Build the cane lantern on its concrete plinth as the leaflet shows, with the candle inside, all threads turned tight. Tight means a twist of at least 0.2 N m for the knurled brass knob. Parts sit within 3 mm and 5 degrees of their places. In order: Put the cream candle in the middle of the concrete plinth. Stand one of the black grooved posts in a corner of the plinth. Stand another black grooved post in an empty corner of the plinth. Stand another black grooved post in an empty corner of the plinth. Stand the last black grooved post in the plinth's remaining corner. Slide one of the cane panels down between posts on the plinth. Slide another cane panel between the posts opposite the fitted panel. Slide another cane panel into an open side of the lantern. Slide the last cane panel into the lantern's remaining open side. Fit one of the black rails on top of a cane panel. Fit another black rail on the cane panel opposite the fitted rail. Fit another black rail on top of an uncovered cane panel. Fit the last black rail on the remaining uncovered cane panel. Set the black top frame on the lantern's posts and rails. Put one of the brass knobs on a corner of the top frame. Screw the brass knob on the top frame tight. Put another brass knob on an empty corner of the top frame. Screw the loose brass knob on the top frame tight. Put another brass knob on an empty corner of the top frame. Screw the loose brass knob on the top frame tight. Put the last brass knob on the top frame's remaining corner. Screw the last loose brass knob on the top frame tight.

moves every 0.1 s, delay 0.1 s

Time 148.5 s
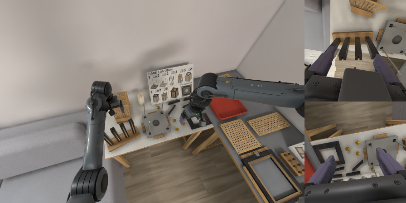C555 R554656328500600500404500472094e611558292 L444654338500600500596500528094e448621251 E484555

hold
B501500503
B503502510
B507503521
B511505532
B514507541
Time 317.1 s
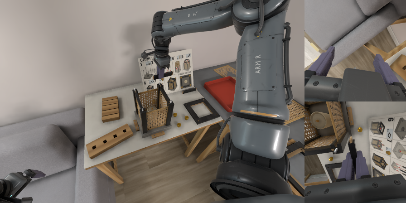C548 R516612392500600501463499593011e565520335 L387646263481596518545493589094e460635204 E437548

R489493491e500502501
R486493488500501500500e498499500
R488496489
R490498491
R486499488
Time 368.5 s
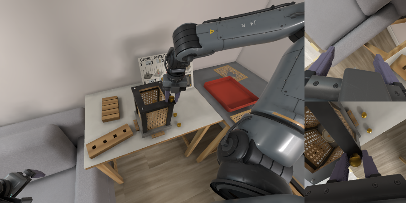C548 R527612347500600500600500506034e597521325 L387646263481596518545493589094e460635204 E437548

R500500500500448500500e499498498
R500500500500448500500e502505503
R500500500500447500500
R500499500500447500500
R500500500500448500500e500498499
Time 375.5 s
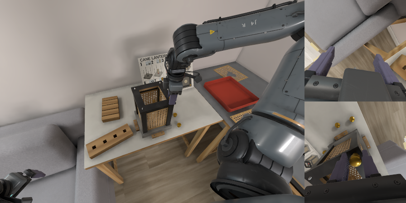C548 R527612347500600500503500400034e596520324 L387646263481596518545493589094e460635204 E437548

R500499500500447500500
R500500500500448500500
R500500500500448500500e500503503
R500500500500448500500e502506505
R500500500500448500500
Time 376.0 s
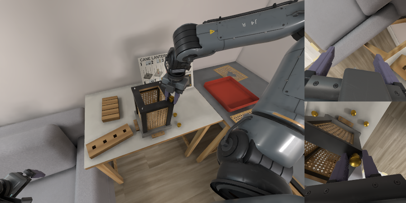C548 R527612347500600500590500457034e596520324 L387645263481596518545493589094e460635204 E437549

R500500500500447500500
R500500500500448500500e501502501
R500500500500448500500e502506504
R500500500500448500500
R500500500500448500500
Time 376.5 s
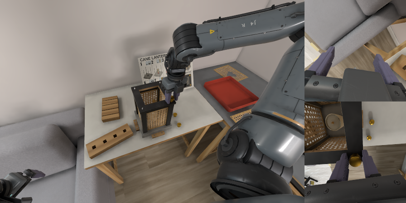C548 R527612347500600500585500553034e597521325 L387645263481596518545493589094e460635204 E437549

R500500500500447500500e499498498
R500500500500447500500e502505504
R500500500500448500500
R500500501500448500500
R500500500500448500500
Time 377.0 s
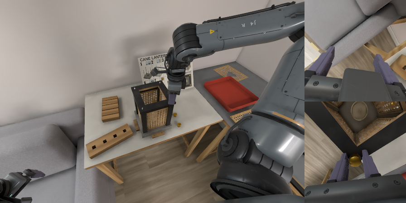C548 R527611347500600500501500600034e596521325 L387645263481596518545493589094e460635204 E437548

R500500500500448500500e502504503
R500500500500447500500
R500500500500447500500
R500500500500449500500
R500500500499466500500
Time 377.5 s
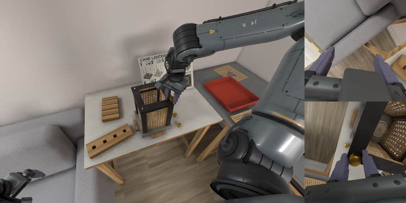C548 R527611347500600501417500555034e596520324 L387645263481596518545493589094e460635204 E437548

R500500500500487500500
R500500500
R500500500500500500467
hold
hold
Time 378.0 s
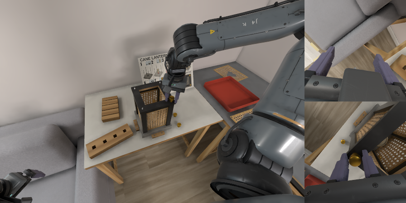C548 R527612347500600500404500527034e596519323 L387645263481596518545493589094e460635204 E437548

hold
R500500500500502500500
R500500500500518500500
R500500500500539500500
R500500500500550500500
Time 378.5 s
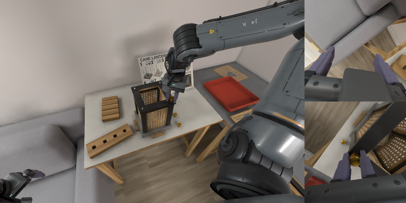C548 R527612347500600500407500538025e596519323 L387645263481596518545493589094e460635204 E437548

R500500500500552500500
R500500500500552500500
R499500500500552500500
R499500500500553500500
R499500501500553500500e499499500
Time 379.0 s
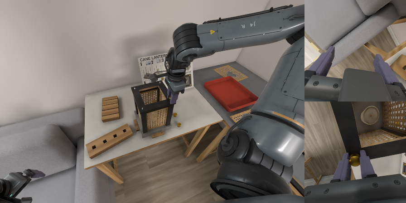C548 R528612347500600500479500598025e597523326 L387645263481596518545493589094e460635204 E437548

R499500501500552500500e498494496
R499500501500552500500
R499500501500553500500
R499500501501552500500e501502502
R499500501501552500500e499493495
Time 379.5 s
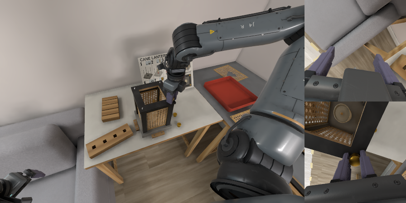C548 R527612347501600500572500570025e597524327 L387645263481596518545493589094e460635204 E437548

R500500501501553500500
R500500502500553500500
R500500502500552500500
R500500502501552500500e498495497
R500500502501553500500e497490493
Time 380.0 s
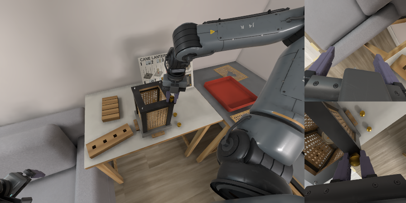C548 R527612347500600499598500478025e598525328 L387645263481596518545493589094e460635204 E437548

R500500501501553500500
R501500501500552500500
R501500501500552500500e500501501
R501500501500553500500e497493495
R501500501500553500500
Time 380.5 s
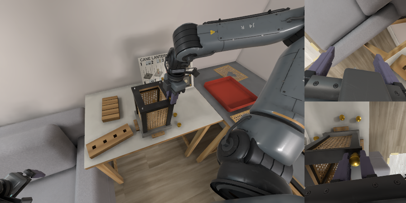C548 R527612347500600500535500406025e598524327 L387645263481596518545493589094e460635204 E437549

R501500501500553499500
R501500501500552499500e500505504
R501500501500552500500e499495496
R501500500500553500500e499493494
R501500500500552500500
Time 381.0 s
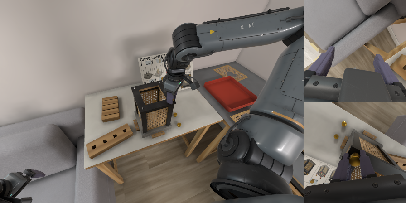C548 R527612347500600500440500420025e597524327 L387645263481596518545493589094e460635204 E437549

R501500500500534500500
R500500500500513500500
hold
hold
R500500500500500500510
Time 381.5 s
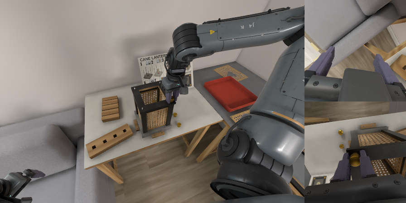C548 R527612347500600500408500460025e598525327 L387645263481596518545493589094e460635204 E437548

R501500500500500500509
hold
hold
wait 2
R499500500500499500500
R499500500500482500500
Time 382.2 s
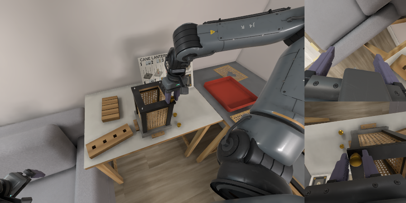C548 R528612347500600500408500460034e598525327 L387645263481596518545493589094e460635204 E437548

R500500500500461500500e497492495
R500500500500450500500
R500500500500447500500
R500500500500447500500
R500499500500448500500
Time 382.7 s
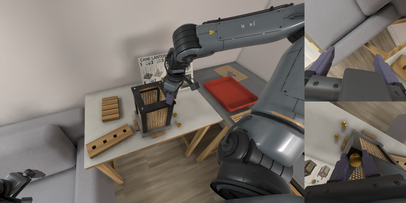C548 R527612347500600500455500411034e597522325 L387646263481596518545493589094e460635204 E437548

R500500500500448500500e501502501
R500500500500448500500
R500500500500448500500
R500500500500448500500
R500500500500447500500e502505504
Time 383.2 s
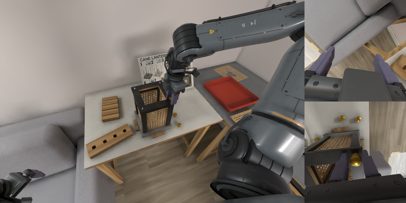C548 R527612347500600500541500409034e596520324 L387645263481596518545493589094e460635204 E437549

R500500500500447500500
R500500500500448500500
R500500500500448500500
R500500500500448500500e501503502
R500500500500447500500e503506504
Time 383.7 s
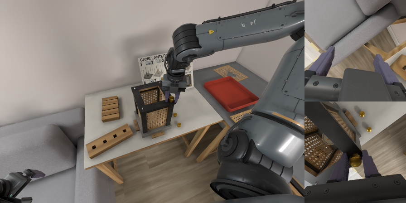C548 R527612347500600500600500496034e596520324 L387645263481596518545493589094e460635204 E437548

R500500500500447500500
R500500500500448500500
R500500500500448500500e500498498
R500500500500447500500e503505504
R500500500500448500500
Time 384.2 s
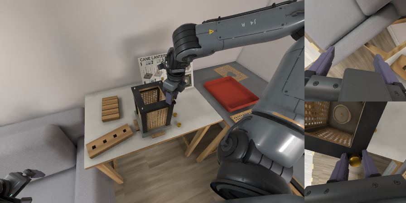C548 R527612347500600500558500582034e596520324 L387645263481596518545493589094e460635204 E437548

R500500500500448500500
R500500500500448500500e500498498
R500500500500448500500e503505504
R500500500500447500500
R500500500500447500500
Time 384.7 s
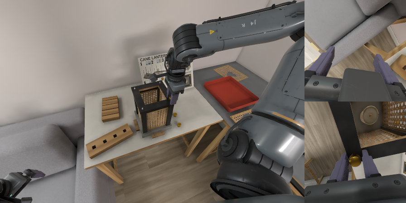C548 R527612347500600500462500593034e596521325 L387645263481596518545493589094e460635204 E437549

R500500500500448500500
R500500500500449500500
R501500500500466500500
R500500500500487500500
hold
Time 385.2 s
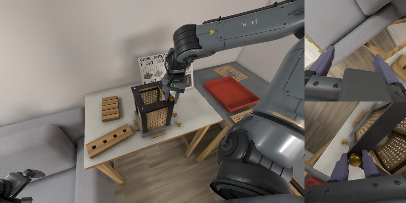C548 R527612347500600500404500529034e596518322 L387646263481596518545493589094e460635204 E437548

R500500500500500500467
hold
hold
hold
hold
hold
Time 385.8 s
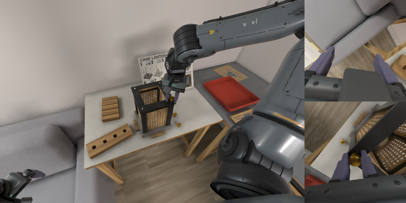C548 R527612347500600500404500527025e596518322 L387646263481596518545493589094e460635204 E437548

R500500500500501500500
R500500500500517500500
R500500500500538500500
R500500500500549500500
R500500500499551500500
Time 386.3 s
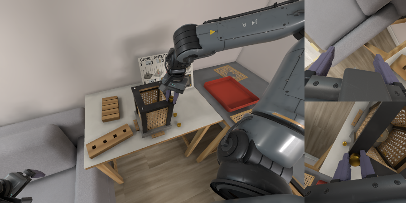C548 R527612347500600501415500553025e596519323 L387646263481596518545493589094e460635204 E437548

R500500500499551500500
R500500500500552500500
R499500500500552500500
R499500501500552500500
R499500501500551500500e499501501
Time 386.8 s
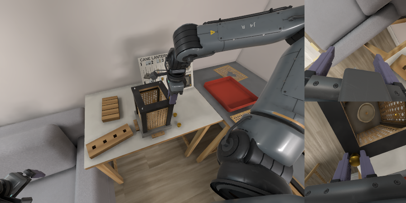C548 R528612347500600500497500600025e598524327 L387646263481596518545493589094e460635204 E437548

R499500501500551500500e497493495
R499500501500551500500
R500500501500552500500
R500500501500552500500
R500500501500552500500e499496497
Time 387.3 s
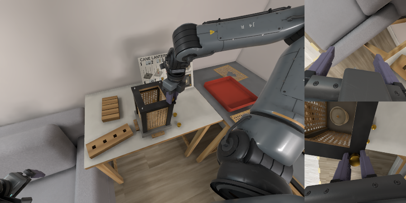C548 R527612347500600500581500559025e598524327 L387645263481596518545493589094e460635204 E437548

R500500501500551500500e497491494
R500500501501551500500
R500499502501552500500
R500499502500552500500e501505503
R500499501500552500500e498494495
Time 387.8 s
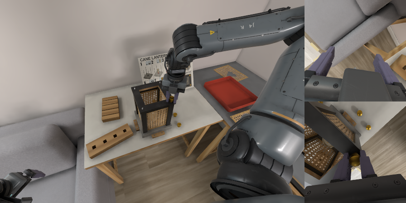C548 R527612347500600500594500465025e598525328 L387646263481596518545493589094e460635204 E437548

R500499501500552500500
R500500501500552500500e500500501
R500500500500552500500
R500500501500553500500e499497498
R499500500500553500500e497494495
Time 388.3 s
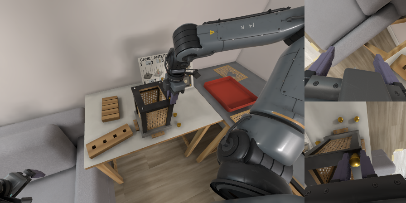C548 R528612347500600500524500403025e598525327 L387646263481596518545493589094e460635204 E437548

R499500501500552500500
R499500501500552500500
R500499501500553500500
R501500500500552500500e501501501
R501500500500535500500
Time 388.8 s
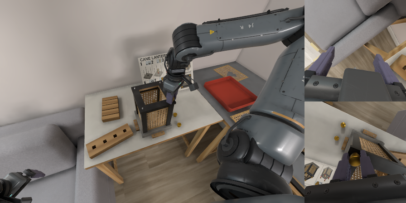C548 R527612347500600500433500426025e598526328 L387645263481596518545493589094e460635204 E437548

R501500500500514500500e499496497
hold
hold
R500500500500501499516
hold
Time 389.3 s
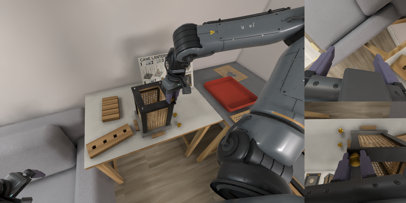C548 R527612347500600500413500450025e598524327 L387646263481596518545493589094e460635204 E437548

hold
hold
R500499500
R501491501500499500500
R501482501500497501506
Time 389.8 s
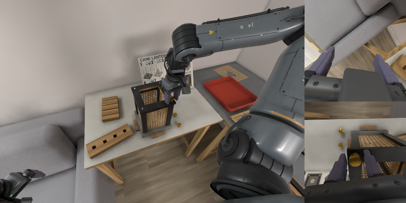C548 R527612347501600500413500451041e597524327 L387646263481596518545493589094e460635204 E437548

R503477504500491500500
R506476509500484500500
R509484513500476500500
R512494516500469500500
R513499516500467500500
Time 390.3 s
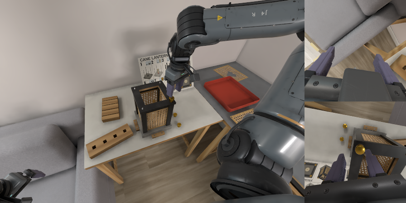C548 R530601351500600500427500431047e599519321 L387646263481596518545493589094e460635204 E437548

R513500516500468500500
R511501513500473500500e498494493
R508501510501479500500
R505501507501486500500
R503503505500491500500
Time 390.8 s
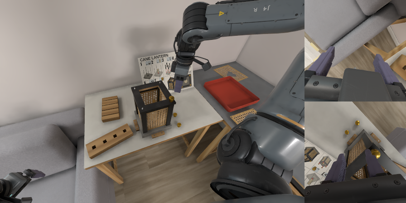C548 R536601358500600500473500404047e599517318 L387645263481596518545493589094e460635204 E437549

R503511504500492499500
R504520505500490499500
R505526505500488500500
R505527506500488501500
R504521505501491500500
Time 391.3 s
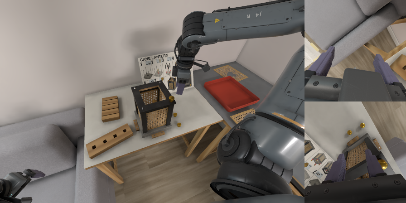C548 R538609361500600500492500400047e599519321 L387645263481596518545493589094e460635204 E437548

R502514503501495500500
R502515503500495500500
R503520504500492500500
R504527505500489500500
R505531506500488500500
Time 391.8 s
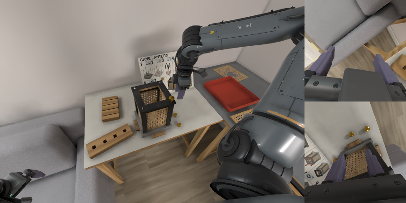C548 R540620364500600500507500400047e599523325 L387645263481596518545493589094e460635204 E437548

R504526505500490500500
R503518504501493500500
R502515503501495500500e497503505
R502517502500495500500e496504506
R502529502500495500500
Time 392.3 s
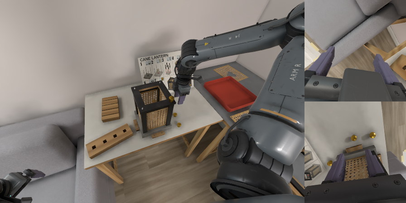C548 R542633366500600500524500403047e598528330 L387645263481596518545493589094e460635204 E437549

R502543503500494500500
R502548503500495500500
R502545502500496500500
R501535501
R500525500
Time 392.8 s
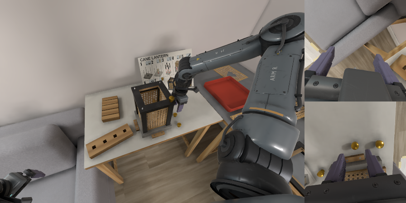C548 R543654367501600499533499406047e595539339 L387645263481596518545493589094e460635204 E437548

R500514500
hold
hold
hold
hold
R500507500
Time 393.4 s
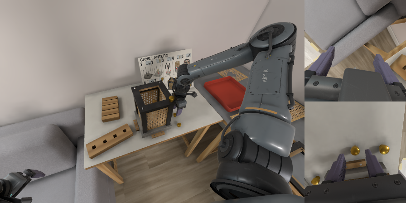C548 R543661367501600500534500406047e594544342 L387645263481596518545493589094e460635204 E437548

R500514501
R500520500
R500522500
R500520500
R500514501
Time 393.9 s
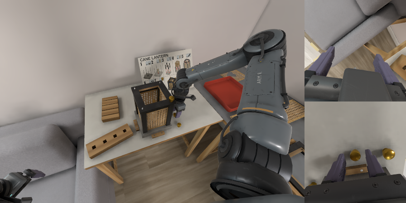C548 R543669367501600500534499406047e593550345 L387645263481596518545493589094e460635204 E437548

R500507500
hold
R500500500
R500500500501500500460
R500500500501500501460
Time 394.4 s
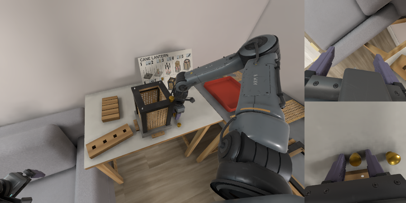C548 R543673368500600500534500406047e593553346 L387645263481596518545493589094e460635204 E437548

R500500500500500501460
hold
R500500500500500500469
hold
hold
hold
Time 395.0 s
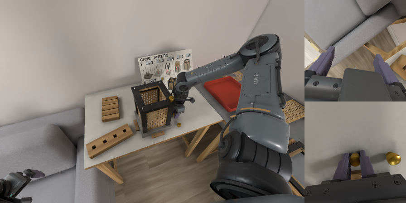C548 R543673368500600501534501406025e593553346 L387645263481596518545493589094e460635204 E437548

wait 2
R500490500
R500478500
R500463501500499500500
R500453501
R499452501499498499500
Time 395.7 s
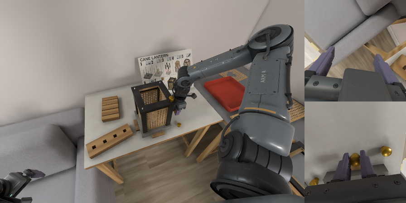C548 R543661368499600501534501406025e594545343 L387645263481596518545493589094e460635204 E437548

R498459500499496499500
R498470500500495500500e500480488
R498479501500496500500e499485491
R498485501499497500500
R498484502500496500500
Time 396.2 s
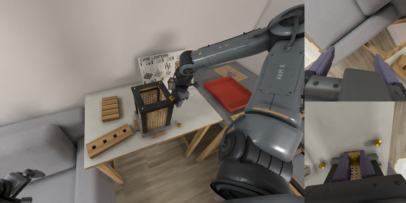C548 R542644368500600500541500409025e595533335 L387646263481596518545493589094e460635204 E437548

R496475502500492500500
R494467503500487500500
R493464504500485500500
R493466503500485500500
R494474503500488500500
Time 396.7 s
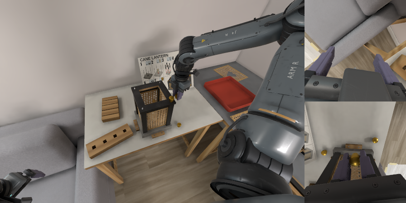C548 R539628369500600500559500419025e595525330 L387645263481596518545493589094e460635204 E437548

R496482502500491500500
R497488501499493500500
R497489502500493500500
R495483503500489500500e498497498
R492476504500483500500e498497499
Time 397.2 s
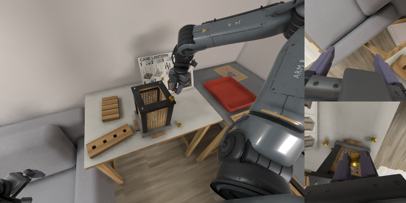C548 R537619370500600500572500430025e592520326 L387645263481596518545493589094e460635204 E437548

R488474506500476500500e495499502
R486476507500471500500e490496502
R485483507500468500500e488499505
R485490507500467500500e487499506
R485495507500467500500
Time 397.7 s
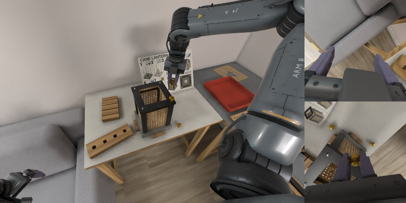C548 R530607374500600500597500475025e589519327 L387646263480596518545493589094e460635204 E437548

R485496508500467500500e484497504
R485496507500468500500e486500506
R485496507500468500500e485499505
R485497508501467500500e486501506
R485497507500468500500e486500504
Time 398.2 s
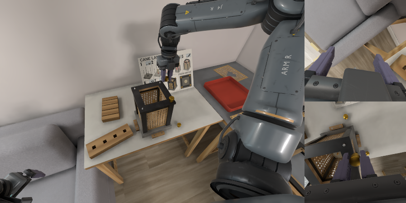C548 R522605378500600500593500536025e580518330 L387646263480596518545493589094e460635204 E437548

R487497506500471500500e486499503
R489497506500475500500e490502504
R492498504500482501500e493502504
R494499503500488501500e494499501
R497499502500493500500e496499500
